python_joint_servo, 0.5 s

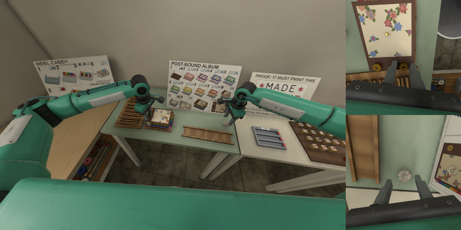R joints 76 55 -88 105 -101 83 -48, 564 -296 852, 1 0 -100, 99 15 1, 52. L joints 71 42 -77 110 77 -94 137, 537 169 884, 0 0 -100, -94 34 0, 28. Torso joints 606. Camera 132 4 1392, 64 4 -77, 6 -100 0
right.servo_j([1.330, 0.959, -1.529, 1.832, -1.756, 1.451, -0.841])
right.gripper.move(0.052)
left.servo_j([1.242, 0.725, -1.350, 1.921, 1.335, -1.648, 2.384])
left.gripper.move(0.028)
torso.move(0.606)

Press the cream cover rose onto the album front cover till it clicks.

right.servo_j([1.331, 0.959, -1.528, 1.833, -1.755, 1.452, -0.841])
left.servo_j([1.220, 0.720, -1.322, 1.920, 1.324, -1.670, 2.857])
